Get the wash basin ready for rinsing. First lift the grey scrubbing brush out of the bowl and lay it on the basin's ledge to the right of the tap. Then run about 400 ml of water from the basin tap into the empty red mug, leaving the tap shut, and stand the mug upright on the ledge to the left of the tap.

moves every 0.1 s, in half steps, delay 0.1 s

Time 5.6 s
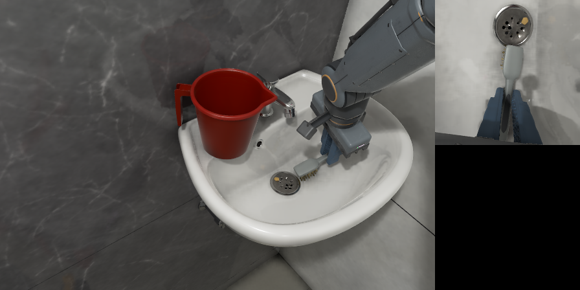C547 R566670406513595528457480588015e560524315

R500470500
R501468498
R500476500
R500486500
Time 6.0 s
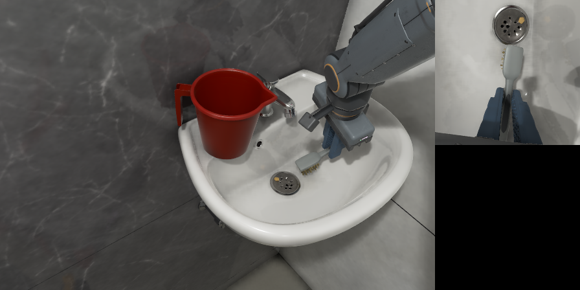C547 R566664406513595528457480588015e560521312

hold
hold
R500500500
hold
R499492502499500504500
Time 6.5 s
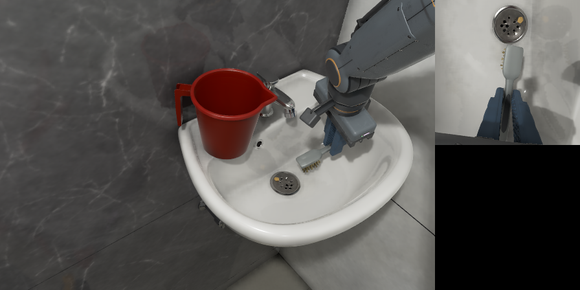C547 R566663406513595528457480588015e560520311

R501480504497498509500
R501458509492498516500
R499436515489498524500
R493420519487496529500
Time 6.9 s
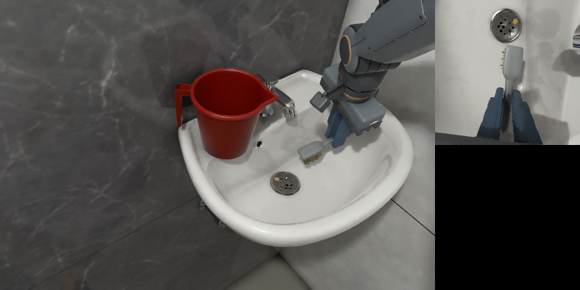C547 R566656407505597524458480589015e562519309

R491416524486494533500
R483426536487496531500
R469446552488496528500
R458470566490498522500
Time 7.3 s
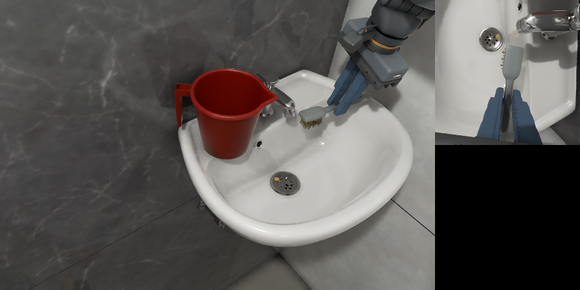C547 R563639414482597514460480589015e568520310

R454496571495498515500
R460514560497498509500
R471524539
R486524521501502503500
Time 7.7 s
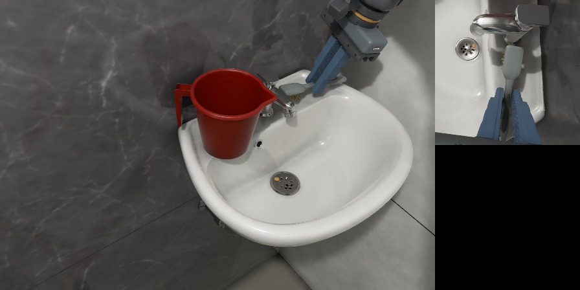C547 R554639427472596508460481590015e568531322

R495518509
R499512502502500501519
hold
hold
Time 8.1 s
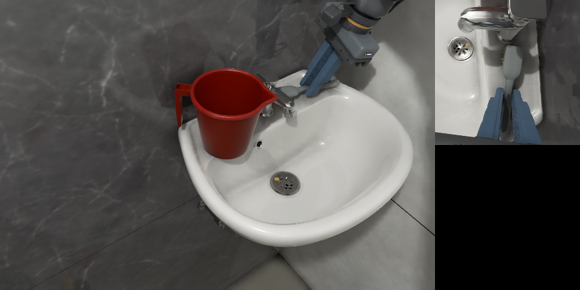C547 R553643429472595509461480590015e567534325

hold
hold
R500500500
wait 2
R501490498
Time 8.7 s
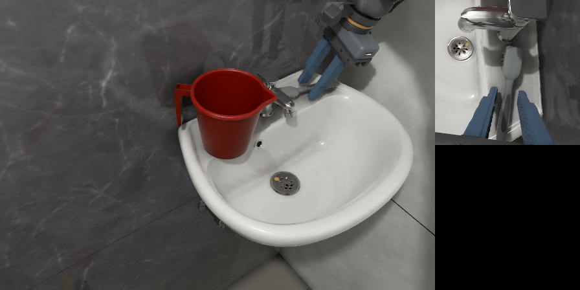C547 R553643429472595509461480590034e567534325

R501480496498500499510
R500462489499504497500
R497448480499508496500
R494432464499512496500
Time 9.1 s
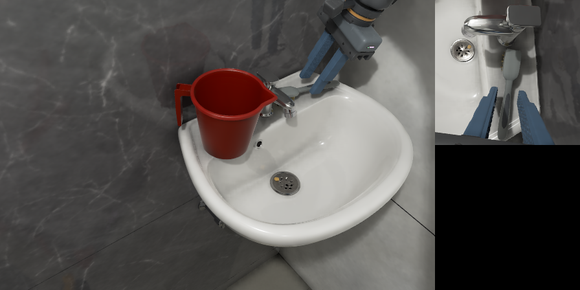C547 R553637428473596509462481591035e567532323

R487426453498516495500
R477424441499518491500
R466430435497522490500
R456438433497524490500
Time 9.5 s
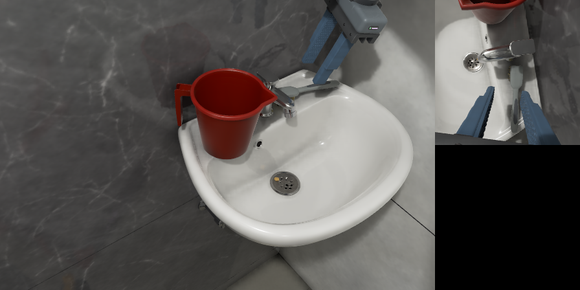C547 R549621416479597512473482595044e564519310

R445446434497522490500
R438454431495522490500
R436466428495522490500
R433478425497522490500
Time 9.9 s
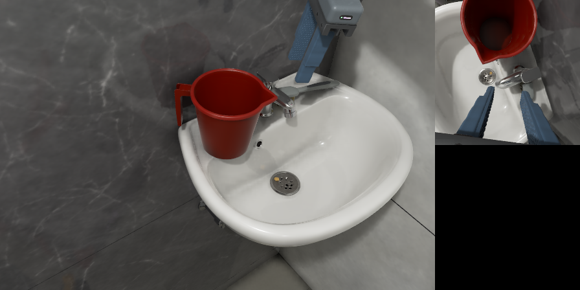C547 R537610401489598513489486598044e558509293

R429488424497522490500
R426498429496522492500
R424504435496520492500
R427506444498514495500
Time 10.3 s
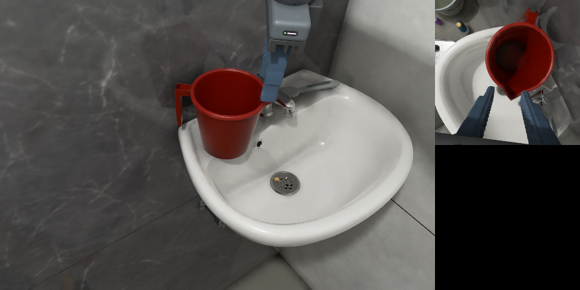C547 R521608385498599513505487599044e553504280

R433508455499510497500
R451506472499506497500
R463506485498504499500
R481504493
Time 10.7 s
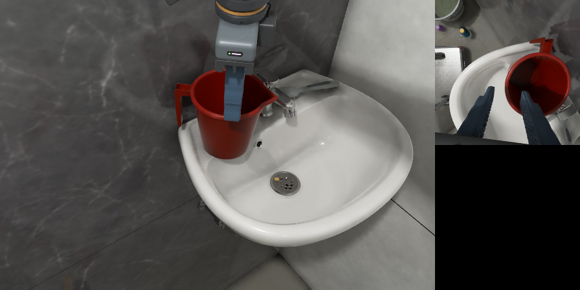C547 R508609376502599513511487599044e548503276

hold
hold
hold
R499510504
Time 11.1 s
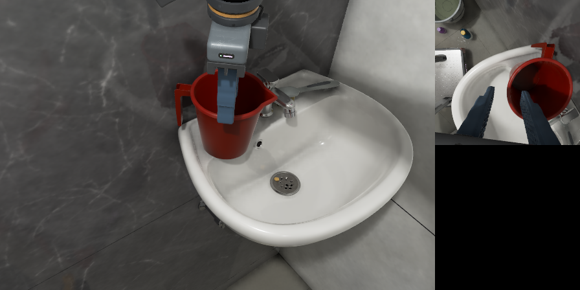C547 R507609376502599512512488599044e548503276

R498524506
R499542510
R499552510
R499556510
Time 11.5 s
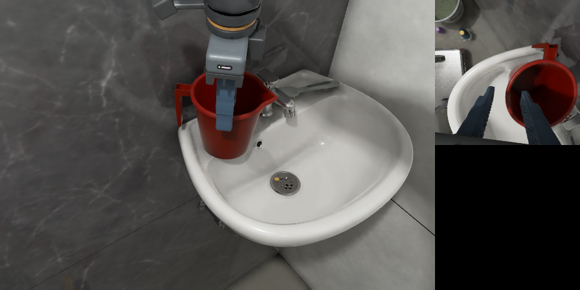C547 R507616377502599512512488599044e547504279

R500548506
R501534504
R499518502
hold
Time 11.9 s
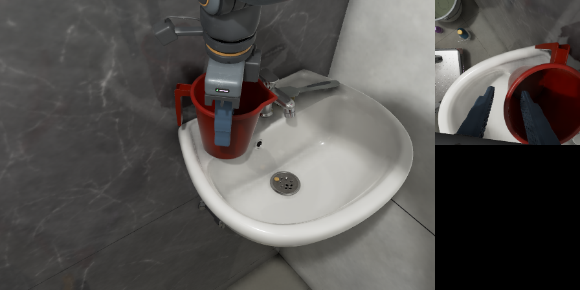C547 R506625378501599512512488599044e545506284

R500502500
R500500500500500500460
R500500500500500500460
R500500500500500500460
hold
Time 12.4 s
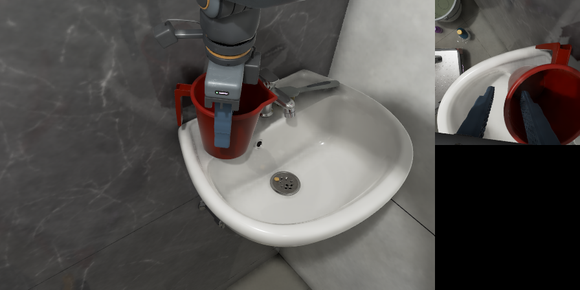C547 R506626378501599512512488599044e544506284

hold
R500498500500500500477
hold
hold
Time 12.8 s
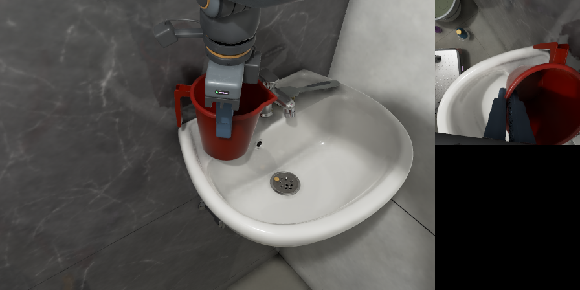C547 R506625378502599513512487598005e544506284

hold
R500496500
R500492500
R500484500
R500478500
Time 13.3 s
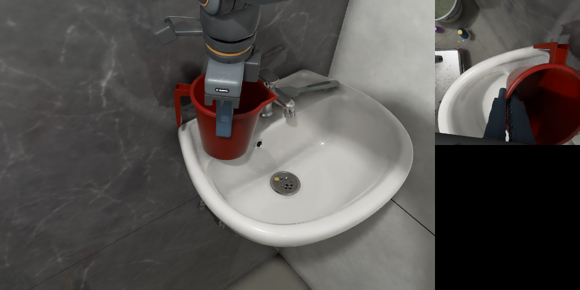C547 R506625378501599512512488599005e544506284

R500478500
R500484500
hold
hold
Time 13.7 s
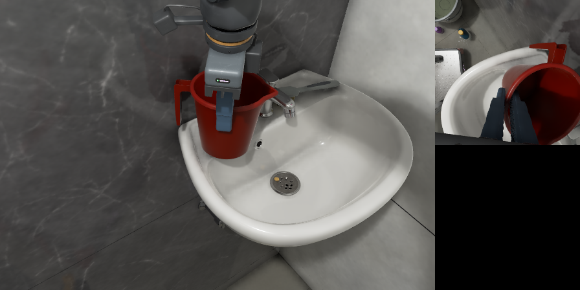C547 R506621378501599512512488599011e545505283

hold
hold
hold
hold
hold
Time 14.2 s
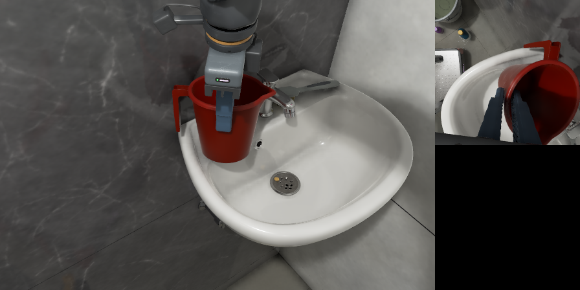C547 R506621378501599512512488599014e545505282

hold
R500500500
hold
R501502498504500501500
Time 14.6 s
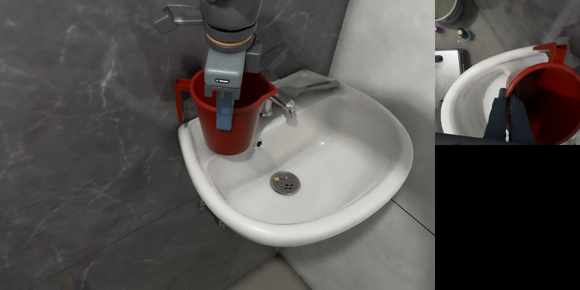C547 R506621378502599512512488599005e545505282

R502506494508500501500
R501512490513500500500
R500516487518498502500
R503518486522498504500
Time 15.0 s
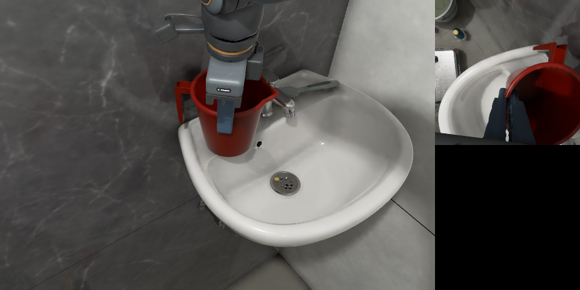C547 R507623377501599517512483598005e546504280

R505518485520500503500
R502514488515500501500
R499508491510500501539
R499508497
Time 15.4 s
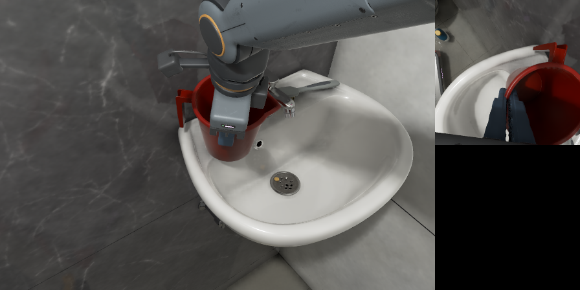C547 R507626374498595531512469594005e548501272

R501506498
R500504500498500499500
R500500500
hold
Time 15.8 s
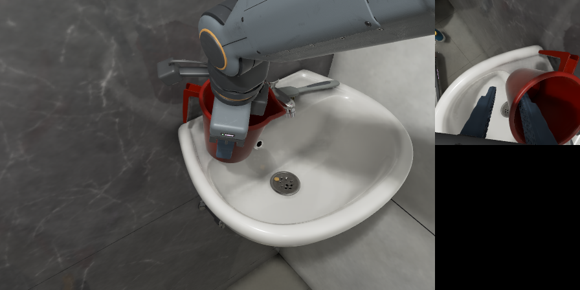C547 R507627374498594534512467594044e549501271

hold
R501500498496500499500
R501500496490500499500
R499498491480500497500
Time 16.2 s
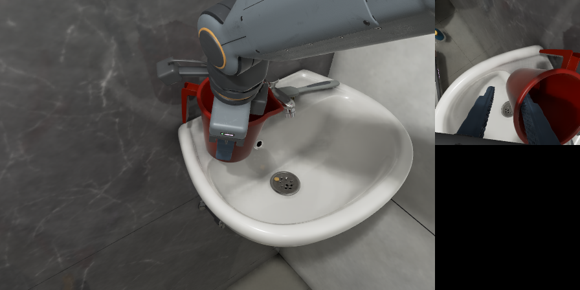C547 R507627374499595532512468594044e548501272

R498496489473498497500
R497496490475498498500
R499498491482500498500
R499500496490500499500
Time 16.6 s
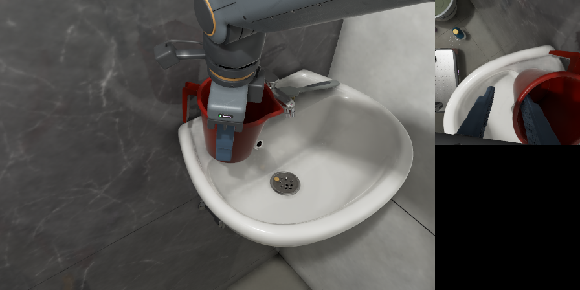C547 R507626372501599516511484598044e546503277

R501500498
hold
R500500500500500500460
R500500500500500500460
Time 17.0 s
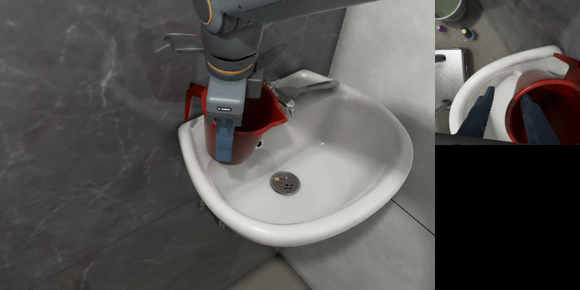C547 R507626371501599512510488599044e546504279

R500500500500500500460
hold
hold
R500500500500500500468
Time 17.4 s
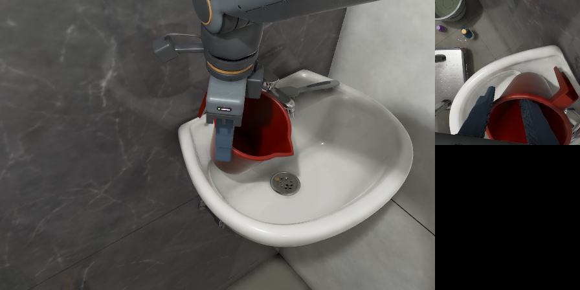C547 R507626371501599512511488599032e546504279

hold
R500510494
hold
R500506494
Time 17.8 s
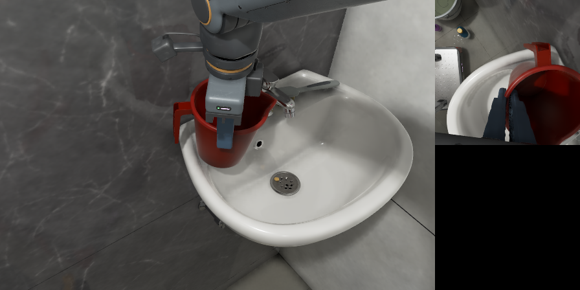C547 R507625372502599515510484598006e546503278

R501504492
R500494494
R500486494493500502500
R501486498
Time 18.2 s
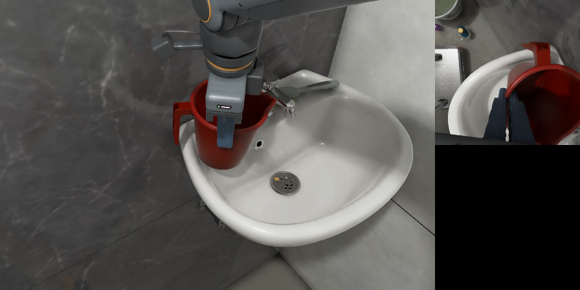C547 R507624371502599514510486598005e546503277

R500486500
hold
R499494502
hold
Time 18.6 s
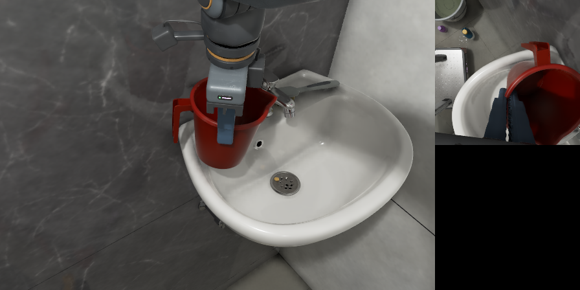C547 R507622371501599512510488599005e547503277

R500498500
hold
R506498496502494501500
R512498491503488499500
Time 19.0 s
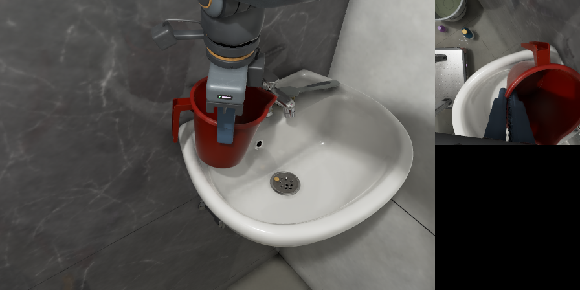C547 R507621371501599512510488599005e547503277

R523498483501480496500
R530498475501472496500
R536496470503468497500
R538496471504466495500
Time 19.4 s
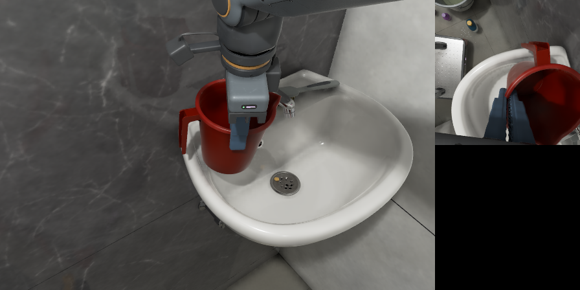C547 R512621367501599514492486599005e550501273

R540498472504464495500
R543500475501464496500
R550508486501464496500
R558516499501464496500
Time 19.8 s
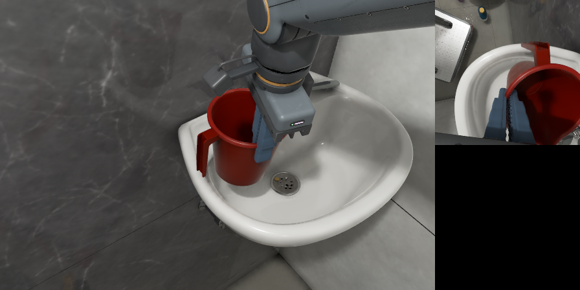C547 R521621361499599516465485592005e554499264

R567526509501466498500
R574532520502464501500
R577534523502464501500
R577534523501464498500
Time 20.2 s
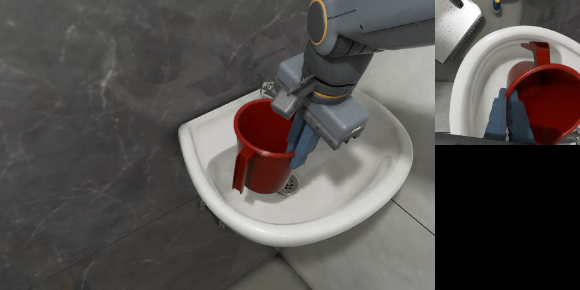C547 R537627364495599516441484579005e558499265

R572540526501464498500
R563546527500464500500
R550556526500464500500
R539566529503466499500
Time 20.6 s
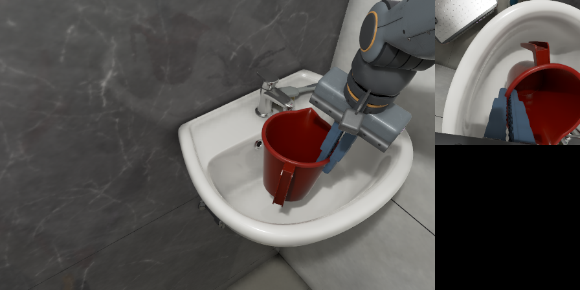C547 R551637370491599514422485560005e561501275

R530566534503472499500
R524558538500478500500
R519544543500486500500
R512532543502494501500
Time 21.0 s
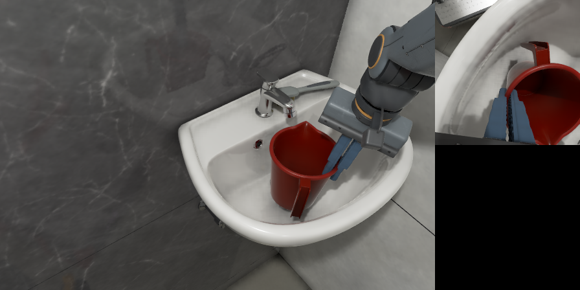C547 R558651378489599512411485544005e563507290

R507524534502498501500
R504520525
R503512516
R502508507500500500540
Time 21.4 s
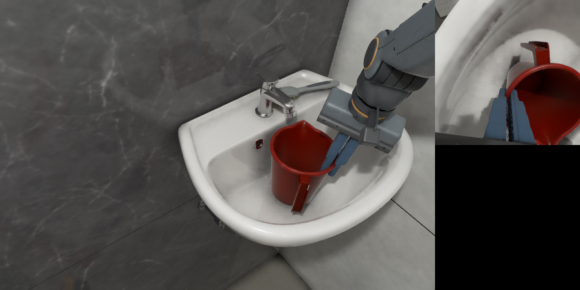C547 R559656385489599512411485542005e564512299

R499504502
hold
hold
hold
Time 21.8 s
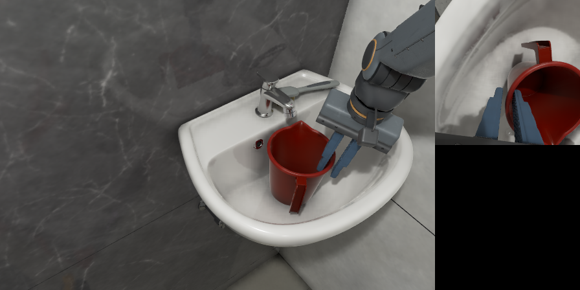C547 R559657385489599512411485542028e564513301

hold
hold
hold
R503488499500500500504
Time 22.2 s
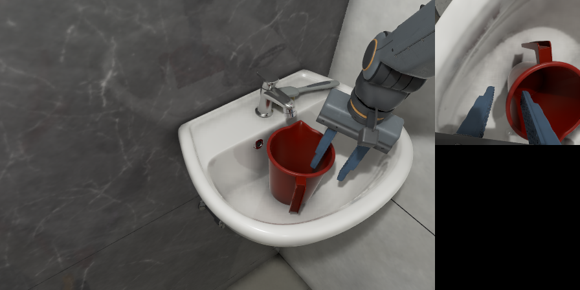C547 R559657385489599512411485542045e565513301

R503472497
R503454497502496501500
R501440498503494499500
R494430504507488498500
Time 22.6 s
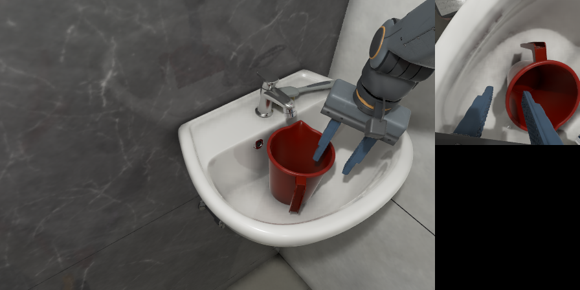C547 R560650385488598513410484540049e565511297

R487430512511480498500
R479438522514472496500
R472446530517464495500
R468452535520462497500
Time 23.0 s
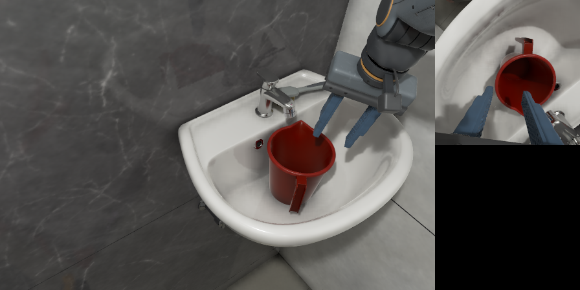C547 R556635389488597520404484523049e563506288

R466452537520462497500
R463454538520460497500
R462460540521460495500
R461466539521462495500
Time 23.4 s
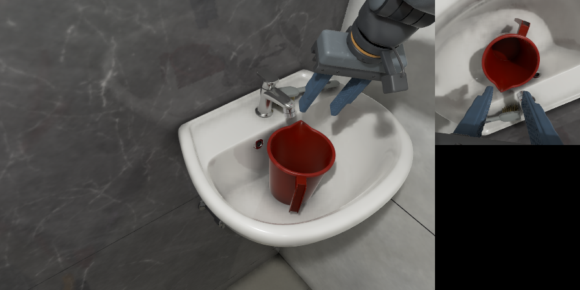C547 R548625397483594530402486490049e562504284

R455470541522462497500
R457474544522460497500
R457480544520462497500
R458488540518466496500
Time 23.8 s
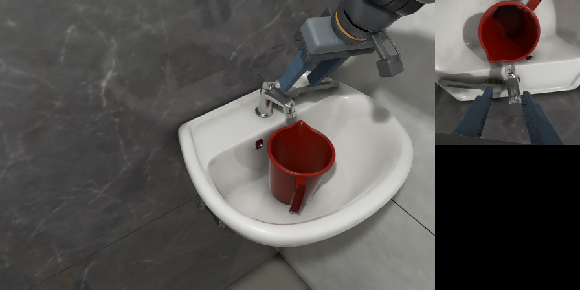C547 R539619406476589539409493460049e561505284

R465494532516470497500
R475498523513478498500
R484502515508488501500
R494502506504494501500
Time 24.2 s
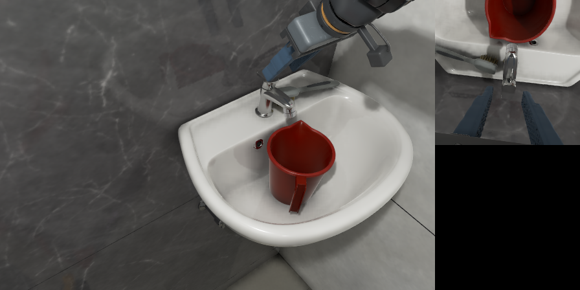C547 R532618412470585543418500443049e560506288

R499500502
R500498500500500500500
R500500500
hold
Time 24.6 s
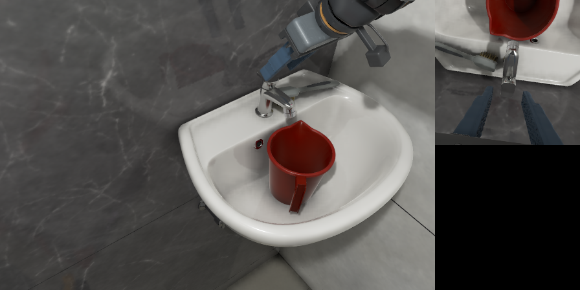C547 R531618412469585543419500441049e560507289

R500502500
R497510503
R494520506
R490530511
R489534513
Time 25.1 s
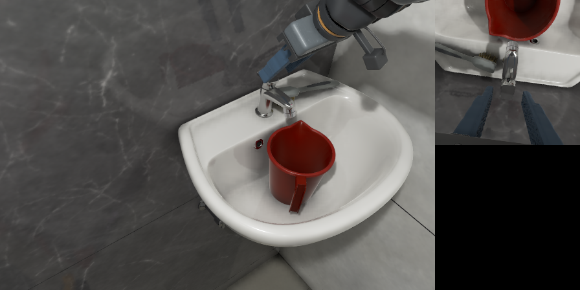C547 R531620413469585543419500441049e559507290

R492528512
R495514509
R496506505
hold
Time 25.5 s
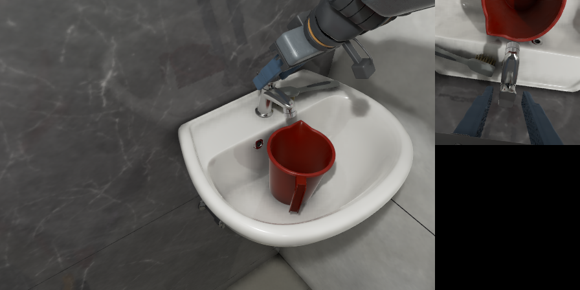C547 R529626415469585543419500441049e558510295

hold
R500500500500500500460
R500500500500500500460
R500500500500500500460
hold
R502500501500500500460
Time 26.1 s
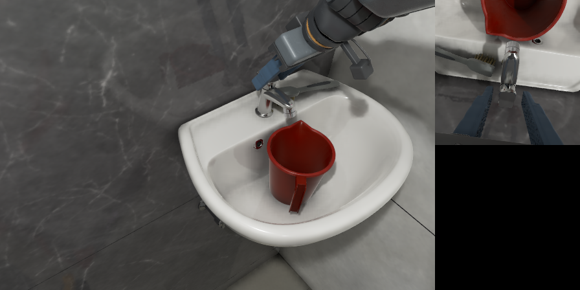C547 R529626416469585543419500441040e558510295

hold
hold
R500498500500506500500
R500498500500516500500
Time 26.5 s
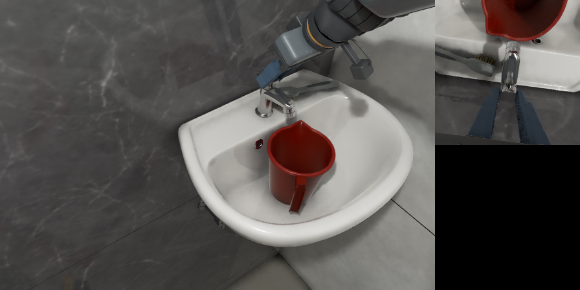C547 R529626416469585543419500442028e558510295

R501500498500526500500
R503500499500532500500
R503500499500534500500
R503500499500536500500
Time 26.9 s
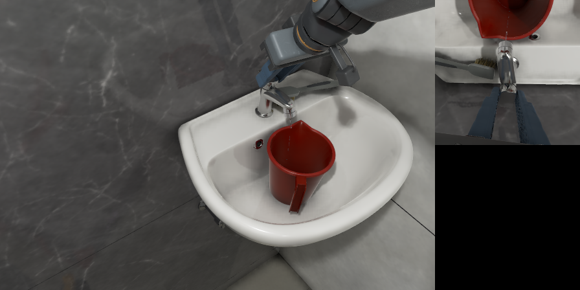C547 R529626416478585548409500459028e556509293

R503500499501536498500
R503500499501536498500
R503502499498536499500
R503502499498534499500
